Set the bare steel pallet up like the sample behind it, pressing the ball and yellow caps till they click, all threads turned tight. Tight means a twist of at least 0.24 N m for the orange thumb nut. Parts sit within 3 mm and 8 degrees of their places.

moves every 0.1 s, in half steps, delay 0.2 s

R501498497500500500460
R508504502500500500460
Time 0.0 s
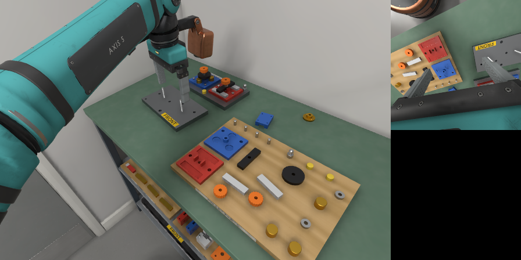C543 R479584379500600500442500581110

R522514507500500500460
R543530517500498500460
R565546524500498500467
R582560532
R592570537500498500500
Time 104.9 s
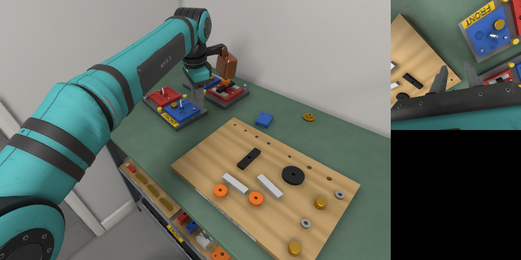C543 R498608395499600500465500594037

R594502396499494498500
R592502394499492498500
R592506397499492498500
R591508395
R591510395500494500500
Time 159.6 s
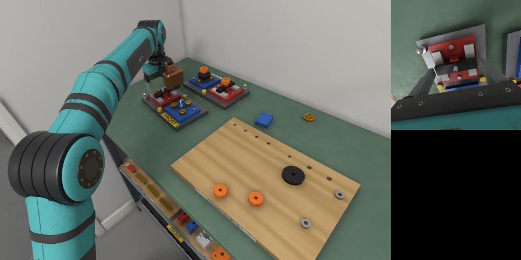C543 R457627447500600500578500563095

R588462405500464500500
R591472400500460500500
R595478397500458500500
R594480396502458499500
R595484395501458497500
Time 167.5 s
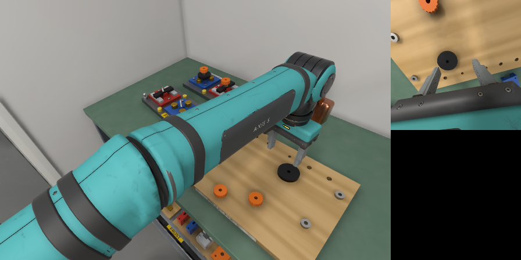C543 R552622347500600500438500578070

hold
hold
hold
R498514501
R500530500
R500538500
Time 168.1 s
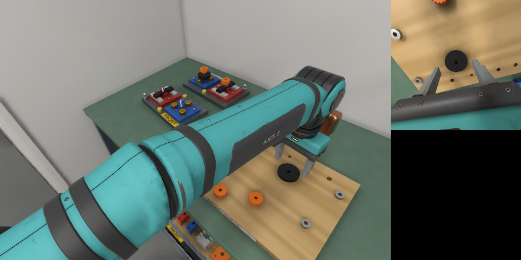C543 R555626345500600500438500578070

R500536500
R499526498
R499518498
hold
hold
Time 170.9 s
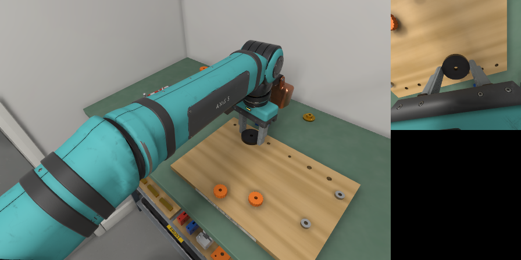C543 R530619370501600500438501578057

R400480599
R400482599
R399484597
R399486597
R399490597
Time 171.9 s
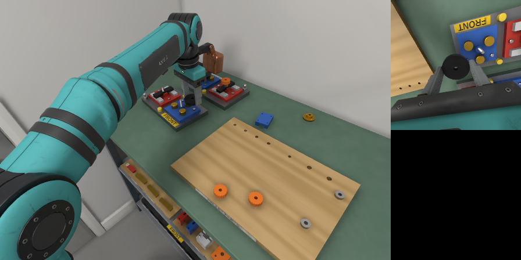C543 R487614413501600500438501578057

R474520522
hold
hold
hold
hold
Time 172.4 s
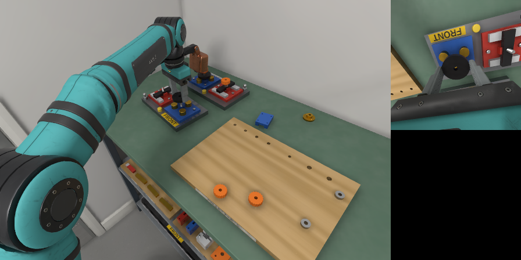C543 R477619423500600500438500578057

hold
hold
R502494496
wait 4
R501500497
R499504496
R499508496
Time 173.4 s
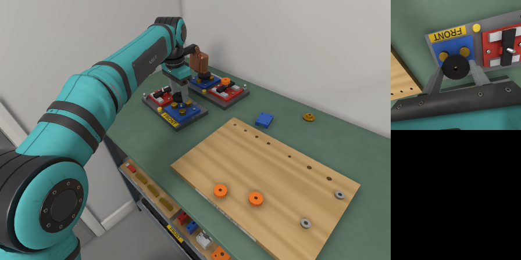C543 R477619423500600500438500578057

R499510496
R501508497
hold
hold
R501494497500500500500
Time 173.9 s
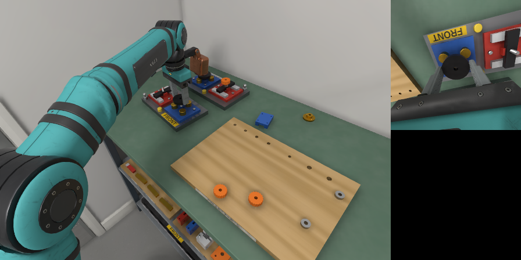C543 R477622423500600500438500578057

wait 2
R501508497
R499520498
R499528498
R501524497
R499514496
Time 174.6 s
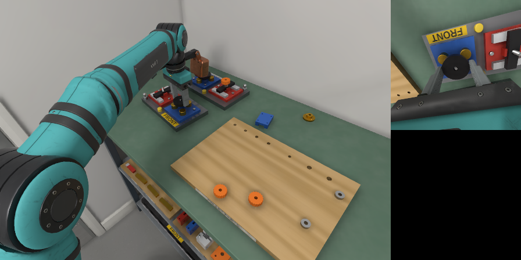C543 R477625423500600500438500578057

R499506496500500500510
R501500497500500500508
hold
R499498498
hold
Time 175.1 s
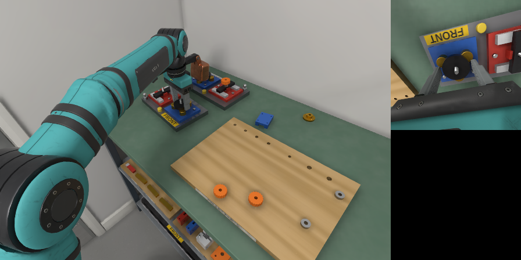C543 R477627423500600500438500578065

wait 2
R502480496
R503460491
R517438472
R532428447500500500468
R551432422
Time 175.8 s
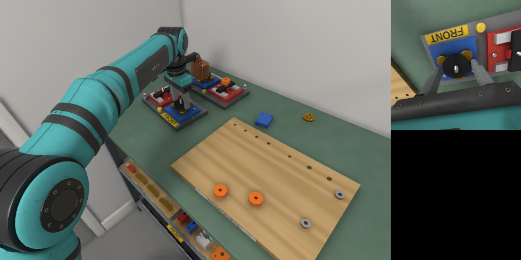C543 R477625422500600500438500578065

R561442405
R570456392
R574468387
R574478385
R576484384
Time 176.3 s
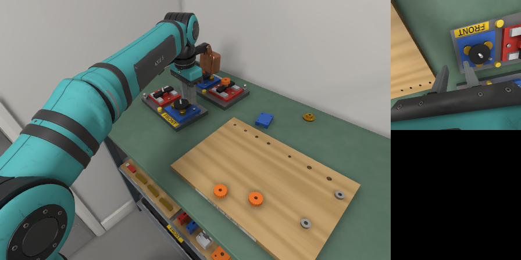C543 R489612405500600500438500578033

R576488384
R576492384
R576496384
R576498384
R576502384
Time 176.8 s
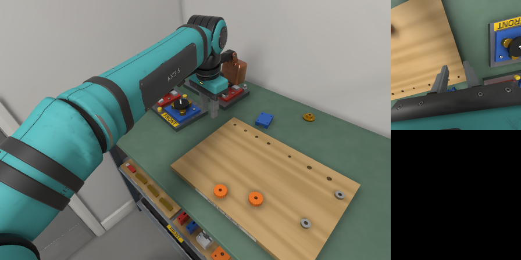C543 R504609383500600500438500578033

R576504384
R576508384
R576508384
R577512385
R577514385
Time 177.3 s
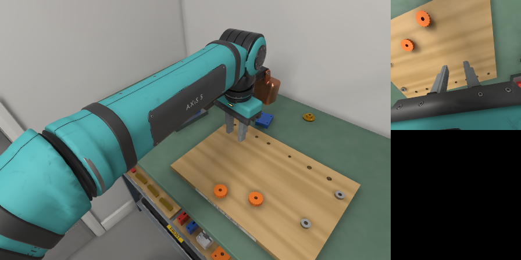C543 R523611356500600500438500578033

R575518386
R575520386
R574524387
R574528387
R570534392
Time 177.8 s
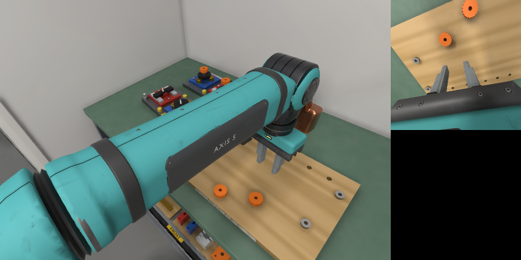C543 R539615331500600500438500578033

R564540401
R549544426
R532542452
R516528474
hold
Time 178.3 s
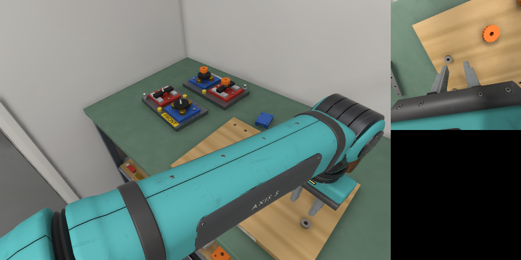C543 R552622312500600500438499578033

hold
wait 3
R497498499
R496498501
hold
hold
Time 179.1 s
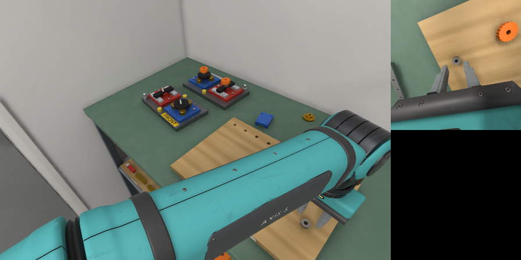C543 R554626309500600500438500578033

hold
R499516498
R499530498
R499540498
R498534501
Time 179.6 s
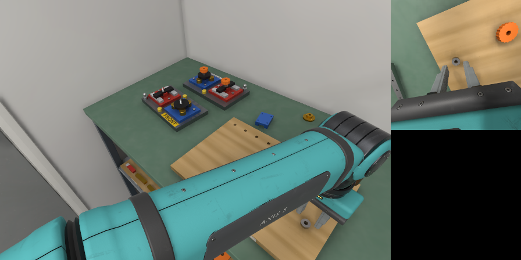C543 R554628309500600500438500578033

R497526499
R497518499
R499510498
hold
hold
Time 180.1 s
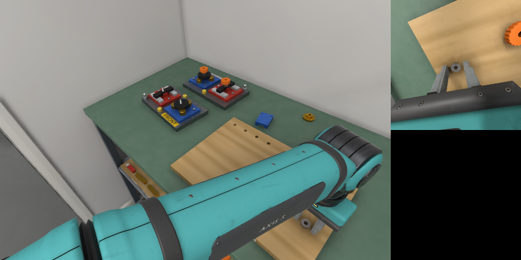C543 R554634309500600500438500578033

R497498499500500500467
hold
hold
hold
hold
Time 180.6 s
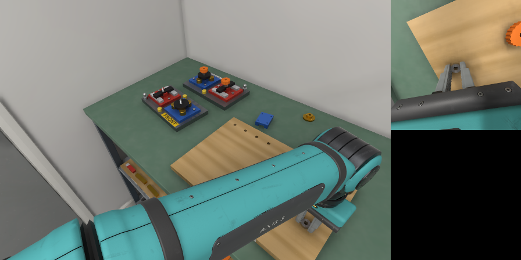C543 R554634309500600500438500578020

hold
R497482502
R491466511
R475452534
R458448560
R441452584
R434456598
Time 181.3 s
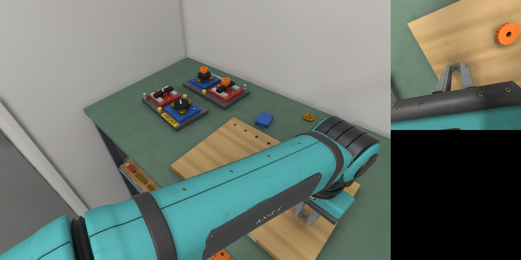C543 R552629312500600500438500578020

R428462604
R425468606
R426470608
R424474609
R424476609
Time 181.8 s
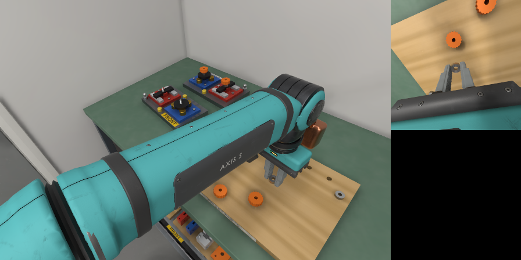C543 R537621334501600499438501578020

R424480609
R424482609
R424482609
R424484609
R424486609
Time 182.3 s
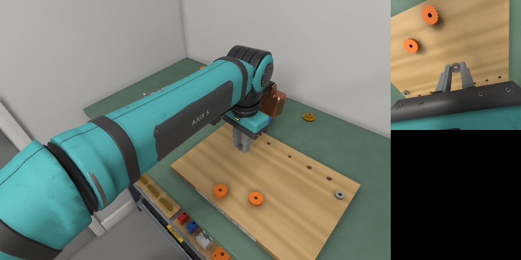C543 R520616360501600499438501578020

R424488609
R424488609
R424490609
R424492609
R426496608
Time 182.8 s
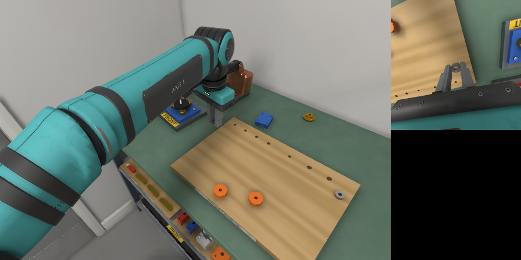C543 R503614384501600499438501578020

R426498608
R425500606
R425504606
R427510603
R434518595
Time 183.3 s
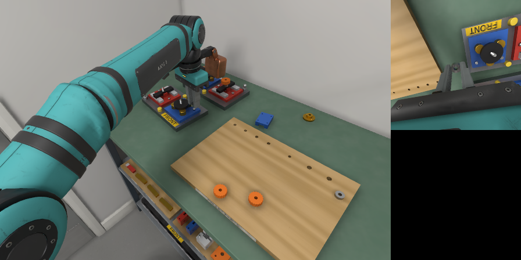C543 R487614407501600499438501578020

R450526572
R466528547
R481520522
hold
hold
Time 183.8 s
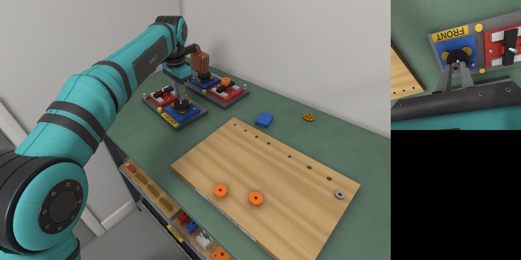C543 R477619422500600499437501578020

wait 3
R501496497
R501496494
hold
hold
R501496497
hold
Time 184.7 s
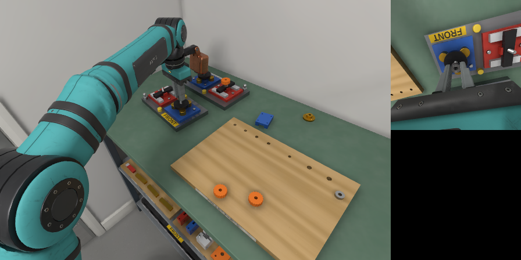C543 R477620423500600500438500578020

hold
R501498497
R501502497
R501508497
R499512498
R498510497
hold
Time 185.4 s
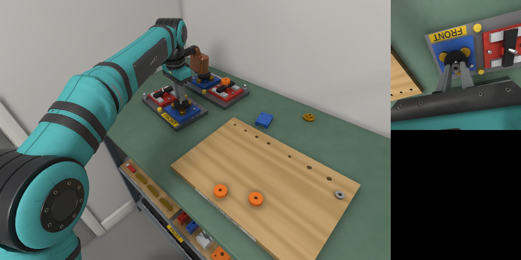C543 R477621423500600500438500578020

hold
hold
R501506497
R501516497
R501518497
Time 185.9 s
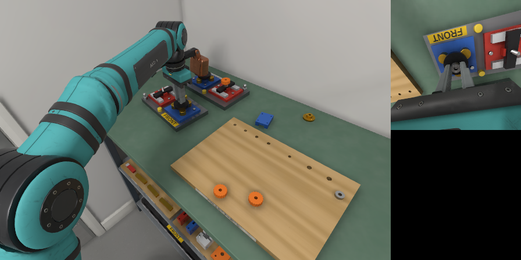C543 R477622423500600500438500578020

R501510497500500500510
R501502497500500500508
hold
hold
hold
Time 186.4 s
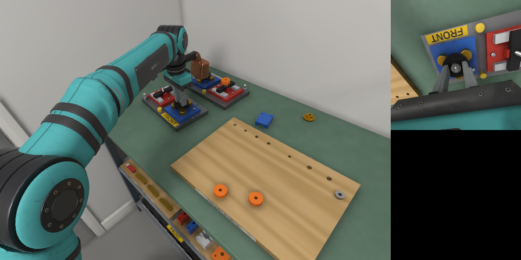C543 R477625423500600500438500578028

hold
R498480497
R501462494
R512434485
R527418472502500499505
R550420449
R569432431
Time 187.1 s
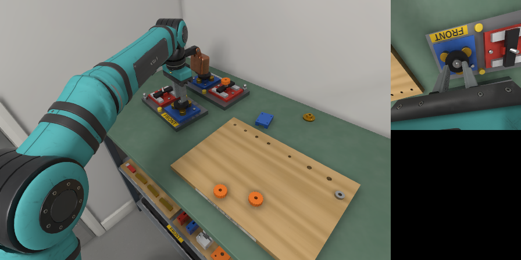C543 R478618422500600500438500578028

R587452417
R594466410
R596478406
R596484406
R596490406
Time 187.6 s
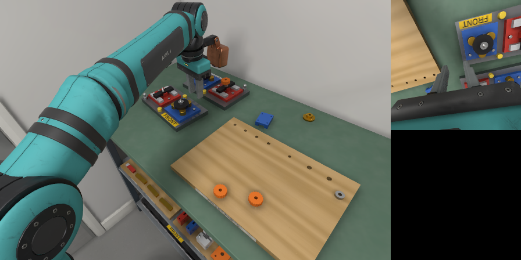C543 R495607406500600500438500578033

R596494406500500500500
R598496405
R598500405
R598502405
R596506406
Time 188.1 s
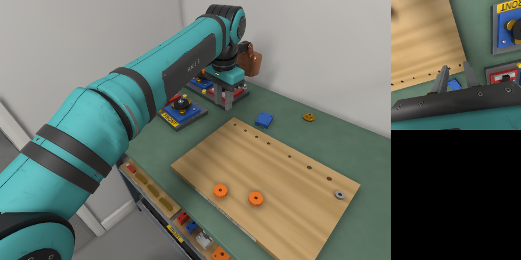C543 R518606385500600501438499578033

R596508406
R597512408
R596514406
R596514406
R596516406
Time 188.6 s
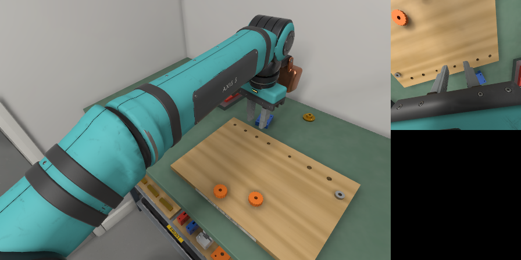C543 R537608367500600501438499578033

R596520406
R597524408
R595526409
R594530410
R592534411
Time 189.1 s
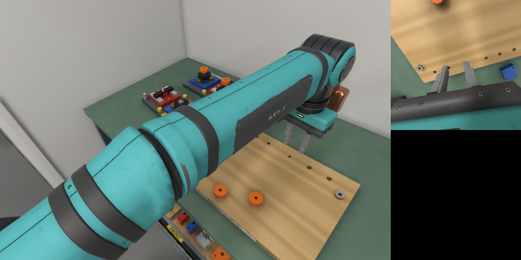C543 R558613348500600501438499578033

R587540415
R579544425
R559544441
R539540461
R520526479
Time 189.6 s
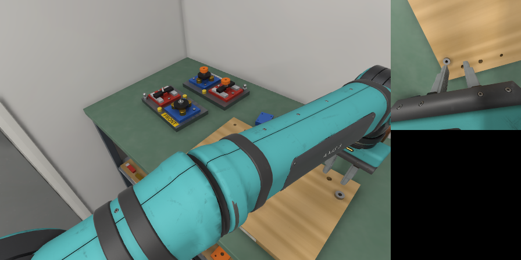C543 R578622329500600501438499578033

hold
hold
R497498499
hold
hold
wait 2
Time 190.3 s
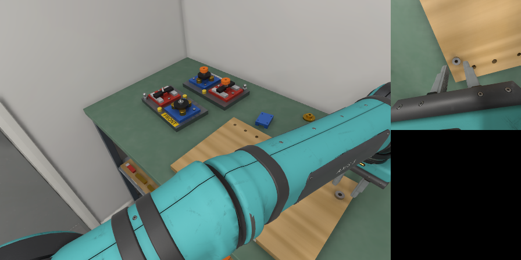C543 R581626326500600500438500578033

R497498502
hold
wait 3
R499514498
R499530498
R499538498
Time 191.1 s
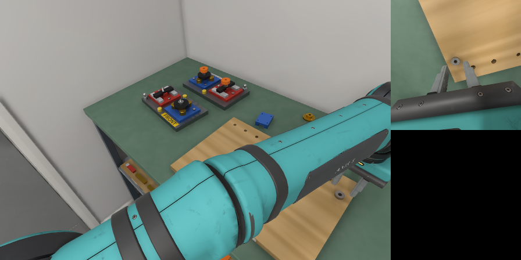C543 R581626327500600500438500578033

R499536498
R499524498
R499518498
hold
R497502499
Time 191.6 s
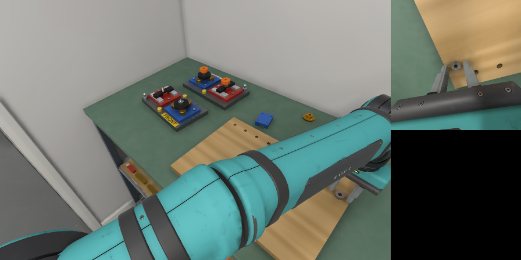C543 R581633326500600500438500578033

hold
R497498499500500500467
hold
hold
hold
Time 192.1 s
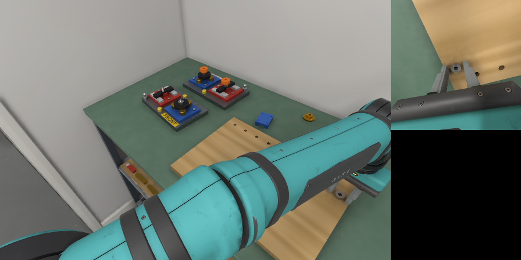C543 R581634326500600500438500578020

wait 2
R495482503
R490466510
R469452529
R444448550
R424452573
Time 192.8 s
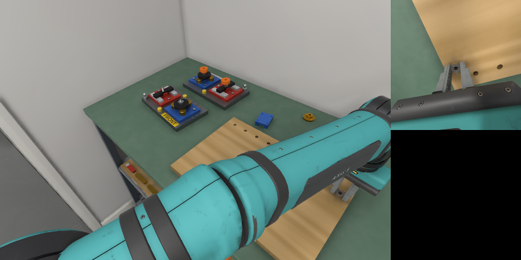C543 R580632327500600500438500578019

R412456584
R406462590
R405468591
R403472592
R403476592
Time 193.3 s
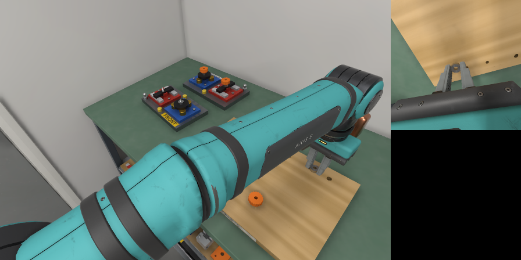C543 R565623341500600500438500578019

R403478592
R404480594
R404480594
R403482592
R403484592
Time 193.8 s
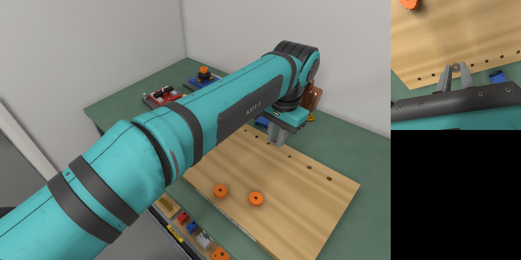C543 R545618362500600500438500578019

R403486592
R404486594
R403486592
R403488592
R405490591
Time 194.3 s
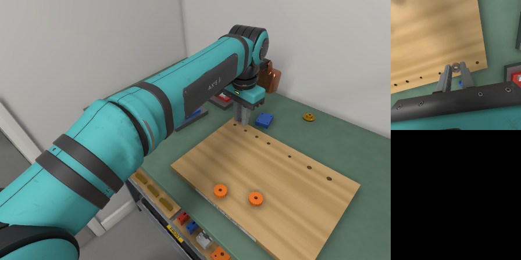C543 R522615384500600500438500578019

R405490591
R405492591
R403492592
R403494592
R403496592
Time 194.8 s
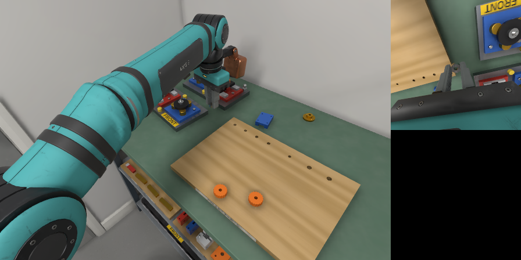C543 R501613404500600500438500578019

R403498592
R403500592
R403502592
R405506591
R405510591
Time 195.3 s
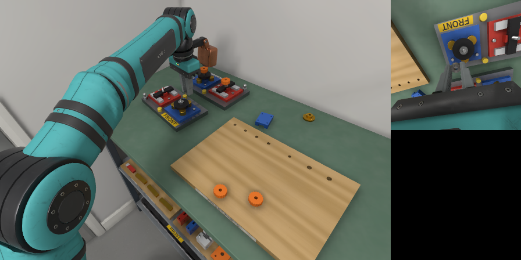C543 R480613425500600500438500578019

R409516586
R416522579
R435528558
R456532539
R479522519
